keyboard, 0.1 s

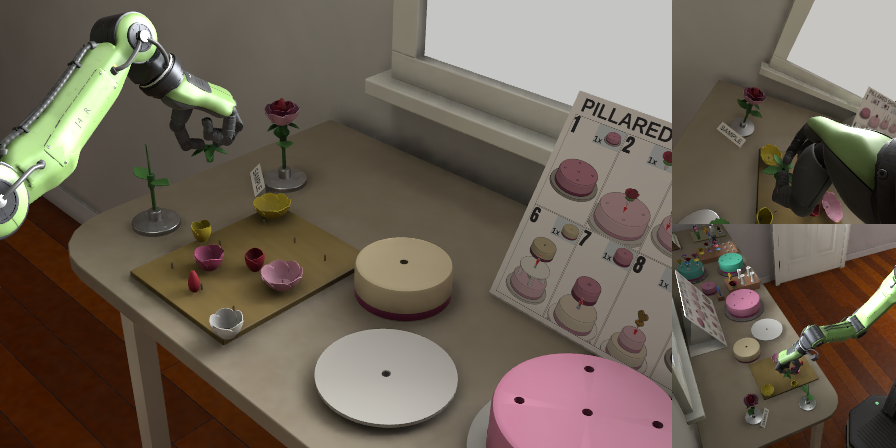R -188 590 1168, -2 100 8, 95 0 31, 4, tips 18 32 107, 18 59 108, 6 44 66, -10 42 59. Base. Camera 734, 0 52 85, 100 0 0

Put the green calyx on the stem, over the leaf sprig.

> a20 r7 w5 q3 x4
